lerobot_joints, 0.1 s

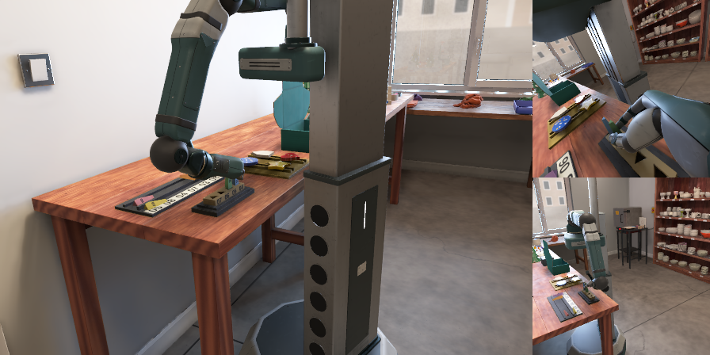R joints -98 83 74 86 -103, 55 312 73, 66 -55 -50, -69 -72 -12, 3, tips 15 34 124, 16 59 125, 6 44 71. Torso joints 858. Base. Camera -701 922 384, 68 -66 -32, -71 -71 -3
{"j1.pos": -97.6, "j2.pos": 82.6, "j3.pos": 73.6, "j4.pos": 85.5, "j5.pos": -103.5, "grip.pos": 3, "thumb_x.pos": 14.9, "thumb_y.pos": 33.9, "thumb_z.pos": 124.3, "index_x.pos": 15.7, "index_y.pos": 59.1, "index_z.pos": 125.0, "middle_x.pos": 6.2, "middle_y.pos": 43.8, "middle_z.pos": 71.5, "t1.pos": 858.1, "forward.pos": 0.0, "left.pos": 0.0, "turn_left.pos": 0.0}

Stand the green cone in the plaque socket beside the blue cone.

{"j1.pos": -97.6, "j2.pos": 83.0, "j3.pos": 73.1, "j4.pos": 85.5, "j5.pos": -103.5, "grip.pos": 0, "thumb_x.pos": 15.3, "thumb_y.pos": 35.6, "thumb_z.pos": 123.5, "index_x.pos": 15.6, "index_y.pos": 57.5, "index_z.pos": 124.5, "middle_x.pos": 6.1, "middle_y.pos": 43.6, "middle_z.pos": 71.2, "t1.pos": 858.2, "forward.pos": 0.1, "left.pos": 0.0, "turn_left.pos": 0.0}
